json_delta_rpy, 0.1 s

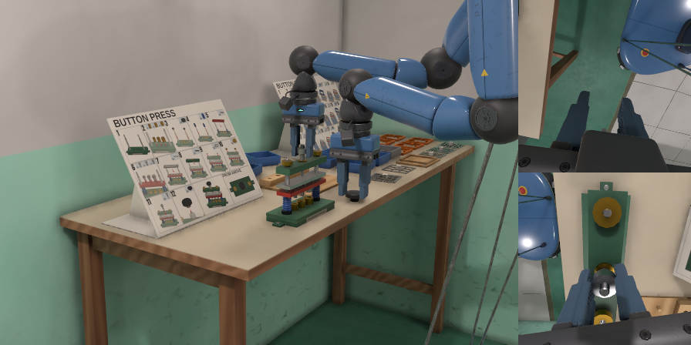R 534 -1 166, 0 0 -100, 98 19 0, 27. L 325 145 132, 0 -1 -100, -100 -7 0, 37. Base. Camera -223 1343 502, 53 -81 -25, -83 -55 0

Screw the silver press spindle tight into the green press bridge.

{"right": {"rotation": {"roll": 0.0, "pitch": 0.0, "yaw": -12.9}, "grip": 0.18}}
